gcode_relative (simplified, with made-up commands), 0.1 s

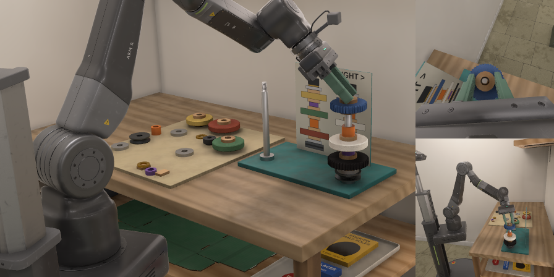R 509 -413 214, 3 -65 -76, -100 -4 0, 36. Base. Camera -926 -705 617, 87 38 -32, 38 -92 -6

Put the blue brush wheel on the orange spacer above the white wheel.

G91 G1 X0.6 Y-0.2 Z-5.3 A0.0 B0.0 C0.0 S27.7
